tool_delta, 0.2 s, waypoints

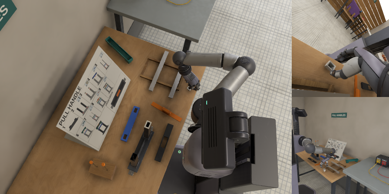R 254 1292 593, 0 100 0, 74 0 -67, 42, tips 12 12 104, 20 67 105, 5 66 105, -9 34 56. Base. Camera 1349, 1 93 37, 100 -1 0

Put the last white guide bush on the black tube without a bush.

R500500526500500500501t500500500i500500500m500500500r500500500 B500500500
